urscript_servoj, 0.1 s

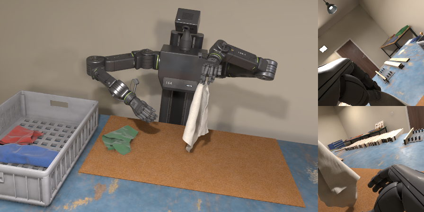R joints 83 59 -88 103 129 -27 24, 535 -94 162, -23 85 -48, 97 26 0, 48, tips 13 9 105, 17 69 105, 3 69 106, -10 70 102, -23 71 92. L joints 112 46 -80 113 59 -69 59, 562 100 356, 48 -12 -87, -84 23 -49, 0, tips 15 -34 105, 20 -40 105, 7 -42 107, -11 -38 102, -23 -40 92. Torso joints 619. Base. Camera 1860 22 807, -91 -7 -41, -12 99 10
servoj([1.4558, 1.0243, -1.5421, 1.8040, 2.2473, -0.4743, 0.4254]) # right
rq_move(105) # right
set_thumb([0.013, 0.009, 0.105]) # right
set_index([0.017, 0.069, 0.105]) # right
set_middle([0.003, 0.069, 0.106]) # right
set_ring([-0.010, 0.070, 0.102]) # right
set_little([-0.023, 0.071, 0.092]) # right
servoj([1.9533, 0.7995, -1.4013, 1.9667, 1.0281, -1.1971, 1.0369]) # left
rq_move(255) # left
set_thumb([0.015, -0.034, 0.105]) # left
set_index([0.020, -0.040, 0.105]) # left
set_middle([0.007, -0.042, 0.107]) # left
set_ring([-0.011, -0.038, 0.102]) # left
set_little([-0.023, -0.040, 0.092]) # left
set_torso([0.619])
set_base([0.000, 0.000, 0.0000])

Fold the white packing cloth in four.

servoj([1.4456, 1.0237, -1.5332, 1.8036, 2.2566, -0.4720, 0.4148]) # right
rq_move(103) # right
set_little([-0.023, 0.072, 0.092]) # right
servoj([1.9521, 0.8031, -1.3977, 1.9703, 1.0224, -1.1929, 1.0427]) # left
set_thumb([0.016, -0.058, 0.093]) # left
set_index([0.016, -0.029, 0.100]) # left
set_middle([0.004, -0.032, 0.102]) # left
set_little([-0.023, -0.041, 0.092]) # left
set_base([0.000, 0.000, 0.0001])
